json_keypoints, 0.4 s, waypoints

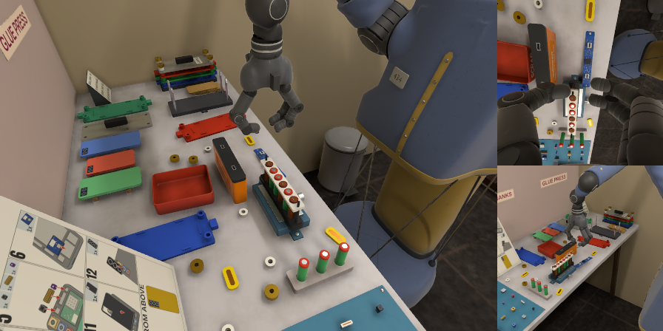R 605 11 149, -1 -1 -100, -100 0 1, 30, tips 0 -27 158, 15 26 160, -15 25 160. Camera 842 524 530, -26 -70 -66, -93 37 -2
{"arm": {"points": [605.9, 12.3, 268.6, 629.7, 11.3, 148.4, 580.1, 11.5, 148.8], "thumb": [0.0, -26.6, 158.1], "index": [15.2, 25.5, 160.1], "middle": [-15.2, 25.5, 160.1]}}

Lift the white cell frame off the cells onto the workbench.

{"arm": {"points": [617.1, 109.1, 252.9, 641.0, 108.9, 132.8, 591.7, 109.1, 133.1], "thumb": [0.0, -26.8, 158.1], "index": [15.2, 25.1, 160.0], "middle": [-15.2, 25.1, 159.9]}}
